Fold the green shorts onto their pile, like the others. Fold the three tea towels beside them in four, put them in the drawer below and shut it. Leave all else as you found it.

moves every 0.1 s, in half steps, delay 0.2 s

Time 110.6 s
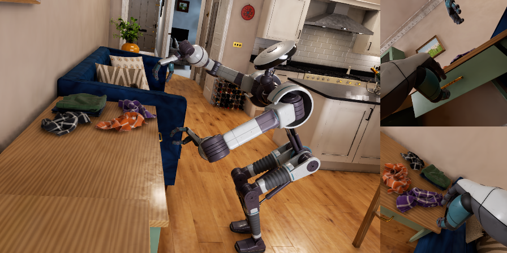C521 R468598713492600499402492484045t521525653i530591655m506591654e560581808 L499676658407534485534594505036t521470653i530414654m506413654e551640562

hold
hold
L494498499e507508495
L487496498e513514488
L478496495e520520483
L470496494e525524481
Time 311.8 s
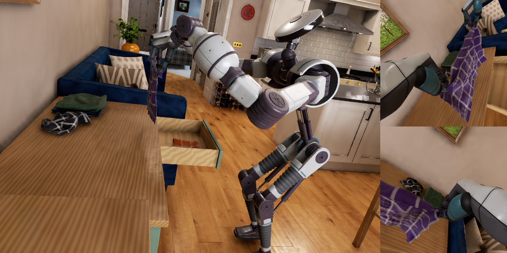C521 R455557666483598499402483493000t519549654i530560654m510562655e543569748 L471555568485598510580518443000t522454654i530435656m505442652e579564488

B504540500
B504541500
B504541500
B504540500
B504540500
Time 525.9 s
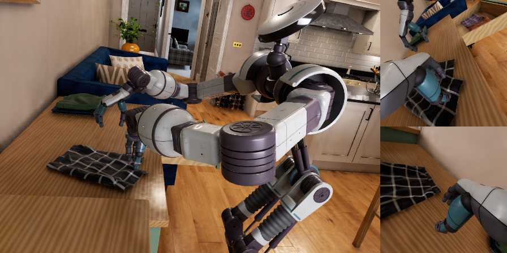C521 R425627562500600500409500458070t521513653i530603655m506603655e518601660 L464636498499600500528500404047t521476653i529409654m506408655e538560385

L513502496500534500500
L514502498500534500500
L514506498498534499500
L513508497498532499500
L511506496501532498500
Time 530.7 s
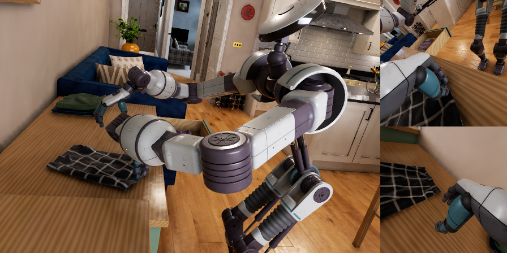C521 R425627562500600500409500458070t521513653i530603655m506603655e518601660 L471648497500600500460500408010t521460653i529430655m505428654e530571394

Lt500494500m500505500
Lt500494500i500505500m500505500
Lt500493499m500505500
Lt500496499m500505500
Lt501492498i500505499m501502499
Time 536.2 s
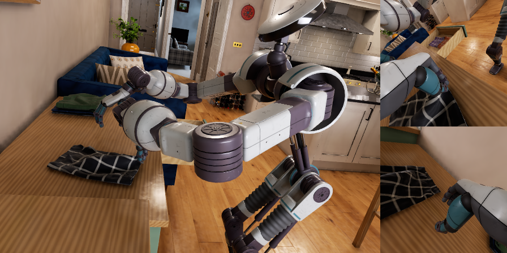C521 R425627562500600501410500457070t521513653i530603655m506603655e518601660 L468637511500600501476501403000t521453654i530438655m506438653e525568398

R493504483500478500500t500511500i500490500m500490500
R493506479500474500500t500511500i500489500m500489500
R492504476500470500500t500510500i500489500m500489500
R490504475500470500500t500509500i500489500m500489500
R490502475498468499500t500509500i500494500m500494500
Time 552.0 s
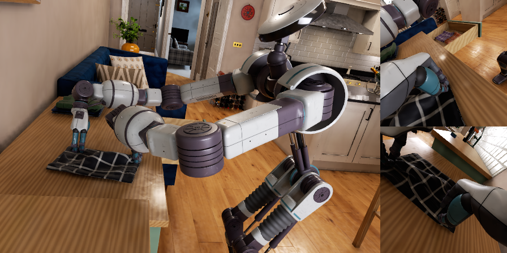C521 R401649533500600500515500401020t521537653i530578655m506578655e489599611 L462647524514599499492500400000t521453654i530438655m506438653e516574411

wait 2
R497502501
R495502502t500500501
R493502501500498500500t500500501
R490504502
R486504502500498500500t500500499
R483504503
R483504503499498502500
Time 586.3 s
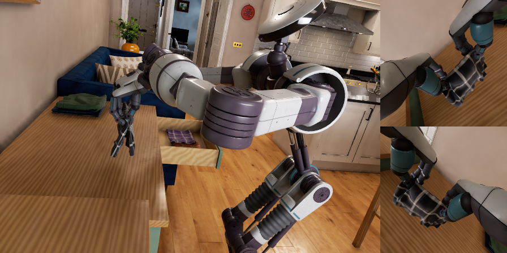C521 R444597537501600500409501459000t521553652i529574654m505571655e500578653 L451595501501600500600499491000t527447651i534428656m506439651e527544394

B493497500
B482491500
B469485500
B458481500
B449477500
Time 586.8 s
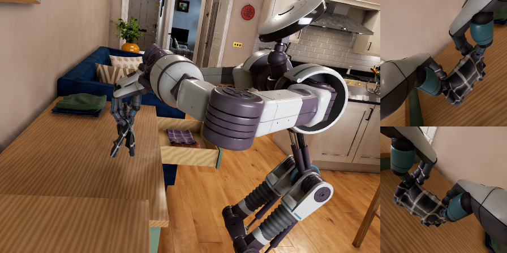C521 R449598540501600501409502459000t521553652i529574654m505571655e506578657 L455596504501600501600499491000t527447651i534428656m506439651e533544398

L506494501499498502500 B444474500
B441473500
B442474500
L499502502 B445475500
B452477500
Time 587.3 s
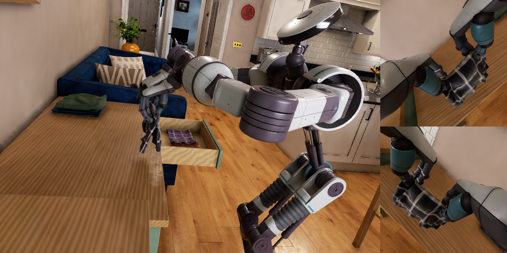C521 R474597557501600500409501459000t521553652i529574654m505571655e532578675 L480595520500600500600500492000t527447651i534428656m506439651e560544415

B460481500
B471487500
B483493500
B494497500
B500497500
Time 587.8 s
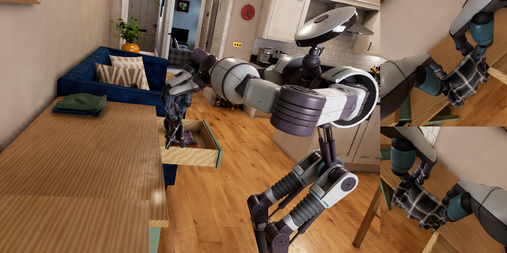C521 R495597571500600500409500459000t521553652i529574654m505571655e550578686 L501595535500600500600500492000t527447651i534428656m506439651e577544427

B501494500
B499490500
B498486500
B497482500
B497479501
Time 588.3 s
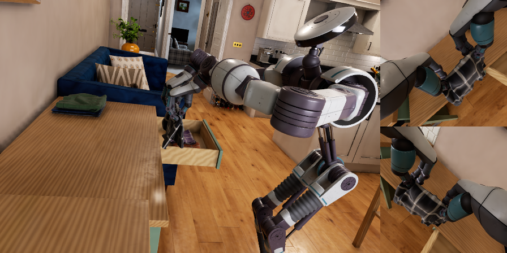C521 R494597574501600500409501459000t521553652i529574654m505571655e549578690 L500595538500600500600500492000t527447651i534428656m506439651e577544431

B497476501
B498473500
B497470500
B497468500
B496466500
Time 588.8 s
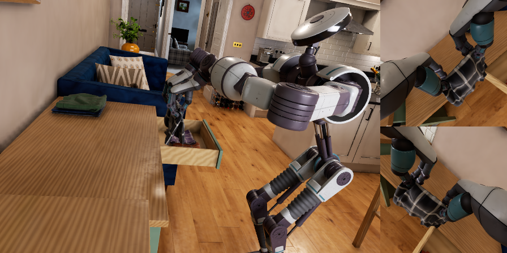C521 R493597585501600500409501459000t521553652i529574654m505571655e549578703 L500595549500600500600500492000t527447651i534428656m506439651e576544444

B496464500
B496462500
B496461501
B496460500
B496460500
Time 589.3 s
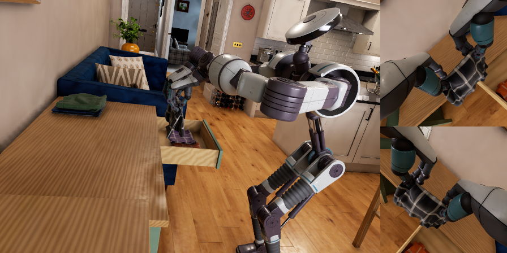C521 R493597604501600500409501459000t521553652i529574654m505571655e548578722 L499595568500600500600500492000t527447651i534428656m506439651e575544463

B496460500
B496460501
B496460501
B496461500
B496463500
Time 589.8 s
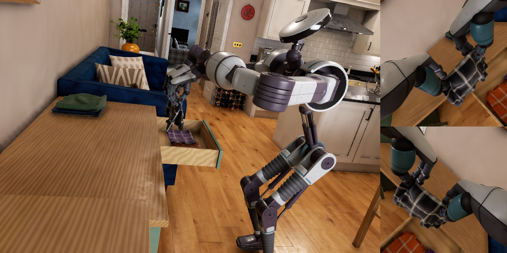C521 R491597625501600500409501459000t521553652i529574654m505571655e546578743 L497595589500600500600500493000t527447651i534428656m506439651e574544484

B497465500
B497467500
B497469500
B497471500
B497474500
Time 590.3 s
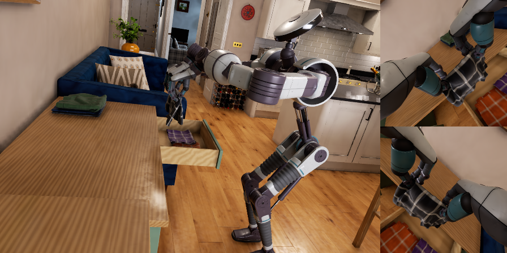C521 R490597644501600500409501459000t521553652i529574654m505571655e545578762 L496595608500600500600500493000t527447651i534428656m506439651e573544502

B497477500
B498481500
B499485500
B499488500
B499491501
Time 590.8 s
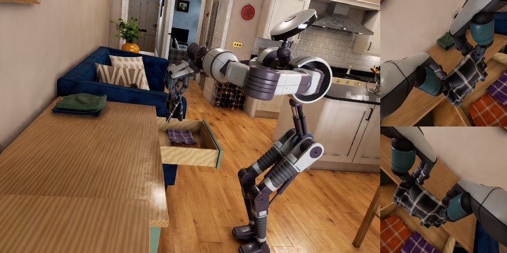C521 R489597657501600500409501459000t521553652i529574654m505571655e544578773 L496595621500600500600500493000t527447651i534428656m506439651e572544514

hold
hold
hold
hold
hold
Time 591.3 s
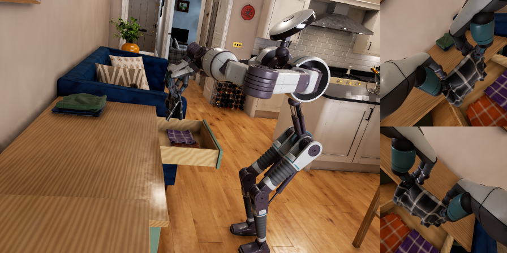C521 R489597659501600500409501459000t521553652i529574654m505571655e544578775 L496595623500600500600500493000t527447651i534428656m506439651e573544516

hold
hold
hold
hold
hold
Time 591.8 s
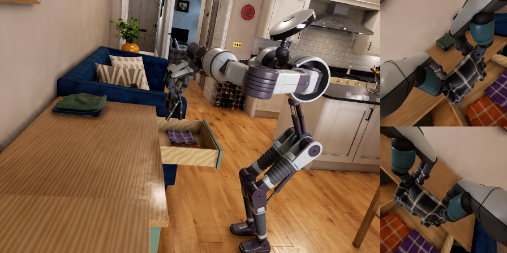C521 R489597659501600500409501459000t521553652i529574654m505571655e544578775 L495595623500600500600500493000t527447651i534428656m506439651e573544516

hold
hold
hold
hold
hold
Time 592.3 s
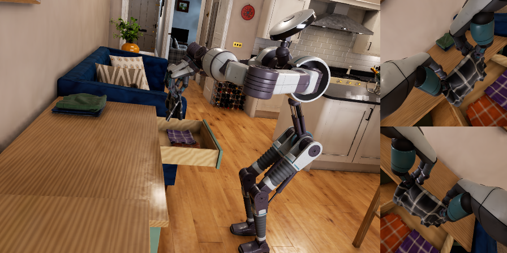C521 R489597659501600500409501459000t521553652i529574654m505571655e544578775 L495595623500600500600500493000t527447651i534428656m506439651e573544516

hold
hold
hold
hold
hold
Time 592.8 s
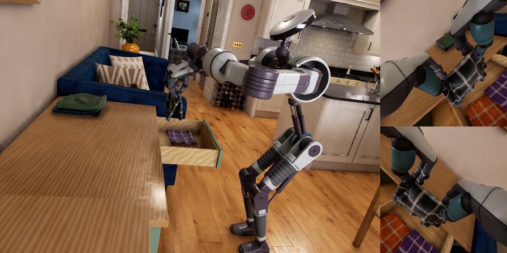C521 R489597659501600500409501459000t521553652i529574654m505571655e544578775 L495595623500600500600500493000t527447651i534428656m506439651e573544516

hold
hold
R499500511 L499500511
R496500525499500502500 L496500525499500502500
R495500542498500504500 L495502542498500504500
R492502556498500504500 L493502555498500504500
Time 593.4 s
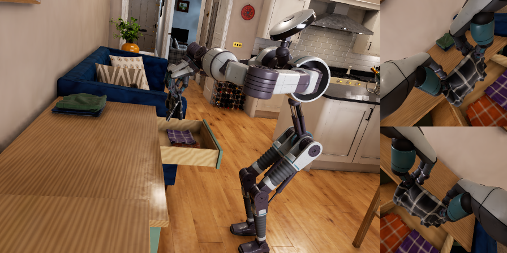C521 R489597660501600500409501459000t521553652i529574654m505571655e545577777 L495595624500600500600500493000t527447651i534428656m506439651e571544518

R492504565499500506500 L492504565500502504500e460498545
R491506567499500506500 L491506567499502506500
R492508565499500506500 L492508565499500506500
R492510561497500505500 L492508561499500506500
R492510556497502505500 L493510555499502506500e468504546
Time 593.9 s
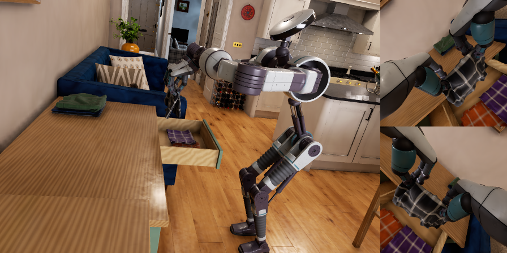C521 R487598675496600499409496459000t521553652i529574654m505571655e557576790 L493596639496600499600504492000t527447651i534428656m506439651e561545529

R492514552499502506500 L493514550498502508500e472504537
R495522546499500511500e548490542 L495522546498500513500e474512538
R495534545497500514500e555492546 L495536545499500515500e477522538
R495544542497500519500 L496544543497500519500
R497562537497500519500 L497560537497500519500
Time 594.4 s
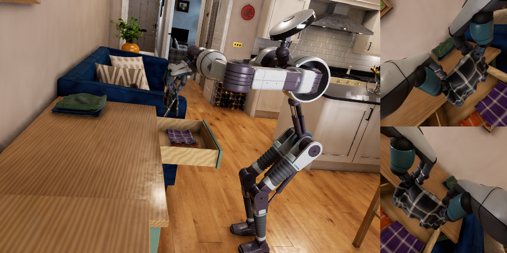C521 R485603689489599498409489459000t521553652i529574654m505571655e570574802 L491601653488599498599512491000t527447651i534428656m506439652e553548540

R497566528495500518500 L497566528497500519500
R498566517495500518500 L496568516497500519500e492542521
R497564505497500519500 L498566508497500519500e495538513
R497564501497500519500 L497562501497500519500e500540509
R496566500496500516500 L496564498496500516500e503548508
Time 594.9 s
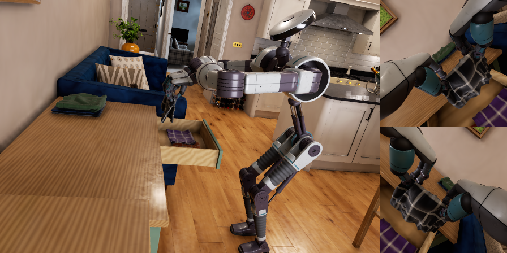C521 R483618696472596495412473460000t521553652i529574654m505572655e581577809 L489616660472596495596527491000t527446651i534428656m506439652e550558547

R492564498496500516500 L492562498496500516500e503544508
R492560498497500514500 L492562498497500514500e503542508
R492554498498500513500 L492554498498502513500e504536506
R494540499499500511500 L494540499500502509500e504528506
R496528498 L496528500499500506500e502520505
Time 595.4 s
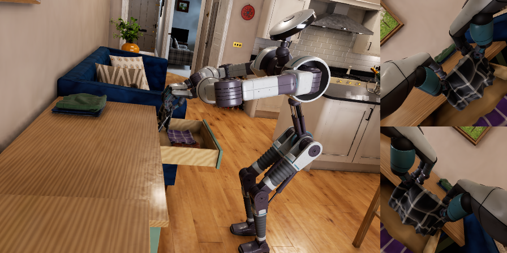C521 R481634696459591493417460461000t521553652i529574654m505572655e586586808 L487632660459591493591540490000t527446651i534428656m506439652e550569549

R498514499500500504500 L498514499500500504500e500510504
R498506499499500502500 Le500502500
L500500500
hold
hold
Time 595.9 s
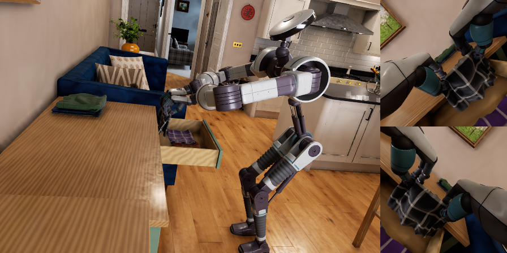C521 R480639695455589492419456461000t521553652i529574654m505572655e587589807 L486637660455589493589544489000t527446651i534428656m506439652e551572549

hold
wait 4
R505500503 L504500500
R510502503 L511502501
R517504502 L517504502
R523506503 L523506503
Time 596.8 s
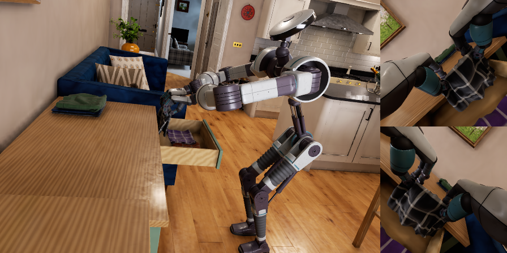C521 R481639696455589492419456461000t521553652i529574654m505572655e587588808 L487637660455589493589544489000t527446651i534428656m506439652e551572549

R529508505 L528508503
R531510505 L531510505500498500500e500508504
R534510504 L533510505
R533510505 L533510505
R533512505 L535512506
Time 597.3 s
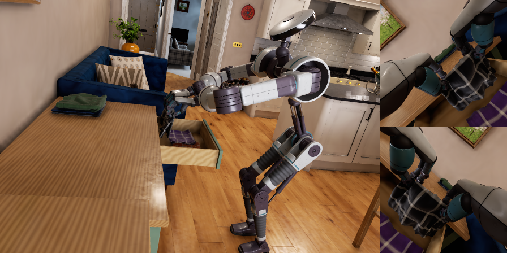C521 R487641697455589492419456461000t521553652i529574654m505572655e592587810 L493639660455589493589544490000t527446651i534428656m506439652e551575550

R533512505501500498500e512488511 L533510505e500510504
R534512504e511488510 L531512505e499508506
R530514506e513490509 L531512505498500499500e502510505
R530514506e514492507 L531514505499500497500e502514505
R530516506501500498500 L530514506e502514505
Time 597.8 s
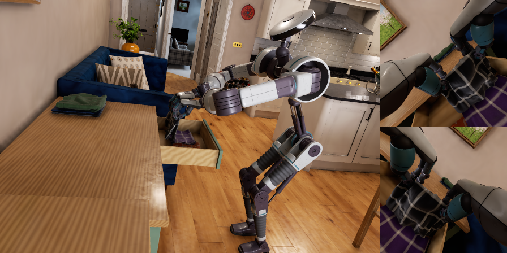C521 R496644698455589492419456461000t521553652i529574654m505572655e596585813 L502642662455589492589544490000t527446651i534428656m506439652e552578551

R530518504500500496500 L530518506500500496500e502514505
R527518505501500494500 L529516505501500494500e503512504
R527520505501500494500 L527520505501500494500e503514504
R527520505501500494500 L527520505500500496500
R525518504 L524518505500500496500
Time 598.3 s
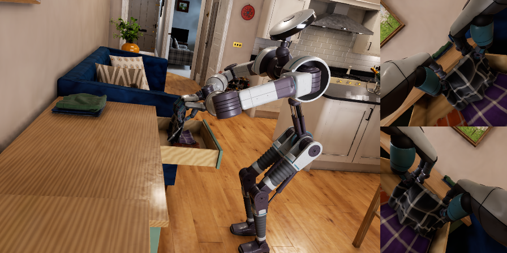C521 R504648699458591493418459461000t521553652i529574654m505572655e599583815 L510647663458591493591541490000t527446651i534428656m506439652e552582552

R521516504502500496500 L521516504500500496500
R514514503502500496500 L514514503502500496500
R511510501 L511510501
R506506501 L504506500
L502502501
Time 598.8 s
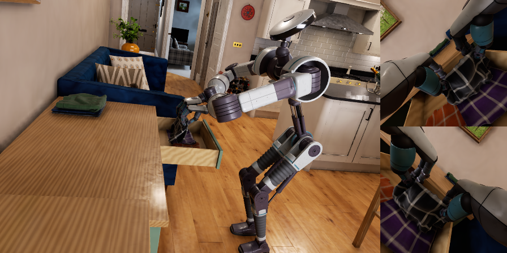C521 R509653700461592494416462460000t521553652i529574654m505572655e600583815 L515651664462592493592538491000t527446651i534428656m506439652e553586553

hold
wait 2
R503502499 L503502499
R506506501 L506506501501500498500
R508508502499500497500 L508508502e498500504
R508508502 L508508502
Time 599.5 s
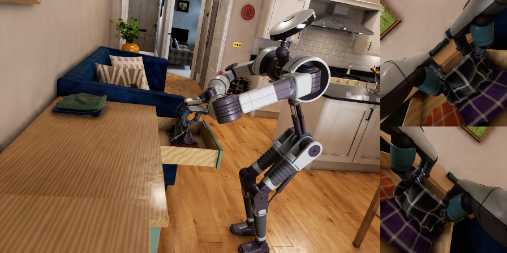C521 R510654700462592494416462460000t521553652i529574654m505572655e601583815 L516652664462592493592538491000t527446651i534428656m506439652e554587553

R506508501 L508508502499500497500
R506510501501500498500 L508510502
R506508501 L508508502
R508508502501500498500 L509510500
R509508500 L508508502501500498500
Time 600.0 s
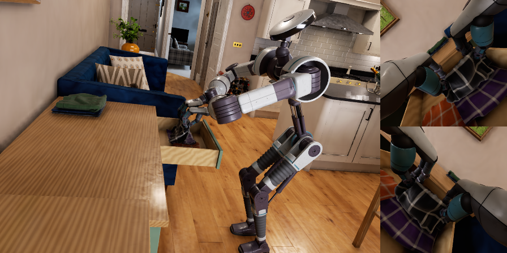C521 R512656701463593494416464460000t521553652i529574654m505572655e601583816 L518654665463593493593536491000t527446651i534428656m506439652e554588554

R509510500501500498500 L506508501
R508510502 L506508501501500498500
R506510501499500497500 L507510499
R506508501 L508510502
R506508501 L508508502501500498500
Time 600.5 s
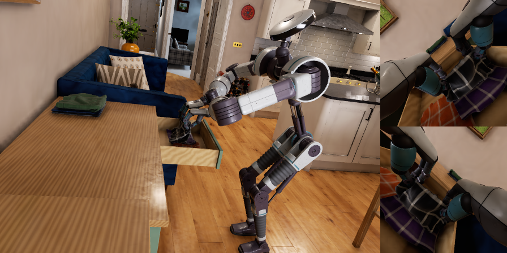C521 R514658701464593494415465460000t521553652i529574654m505572655e602583816 L520656665465593494593535491000t527446651i534428656m506439652e554590554

R508508502501500498500 L506508501
R508510502 L506508501499502497500e499498502
R506510501501500498500 L506510501e498498504
R506510501 L505508503501500498500e500502504
R508510502501500498500 L508510502
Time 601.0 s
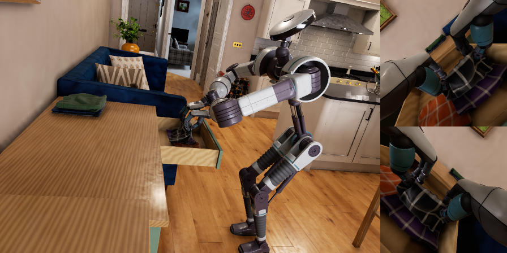C521 R516661701466594494415466460000t521553652i529574654m505572655e603583816 L522659665466594494594533490000t527446651i534428656m506439652e555590554

R508510502 L508508502501500498500
R506510501499500497500 L509510500
R506508501 L506510501
R506508501501500498500 L506510501499500497500
R506510501 L506508501
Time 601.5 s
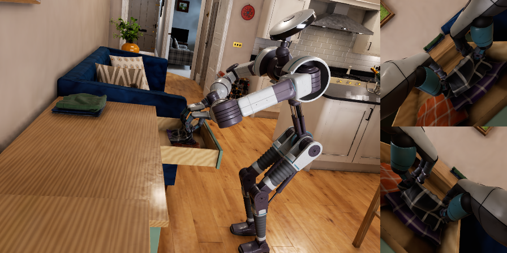C521 R518663702467594494414468460000t521553652i529574654m505572655e603584816 L524661666467594495594532490000t527446651i534428656m506439652e555592554

R506510501501500498500 L506508501
R506510501 L506510501501500498500
R506508501 L506510501
R506510501499500497500 L506510501501500498500
R506510501 L506510501
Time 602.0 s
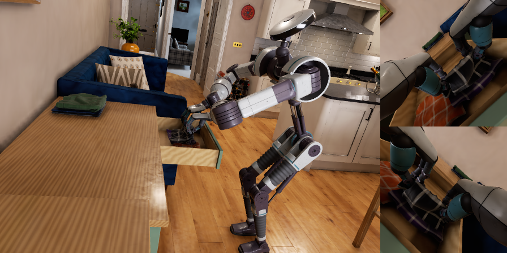C521 R520666702468595495414469460000t521553652i529574654m505572655e604585816 L526664666469595494595531491000t527446651i534428656m506439652e556594555

R505510503 L506510501501500498500e498500504
R506510501501500498500 L506510501
R506510501 L506508501501500498500
R504510500501502498500 L506510501
R504510500 L506510501499500497500
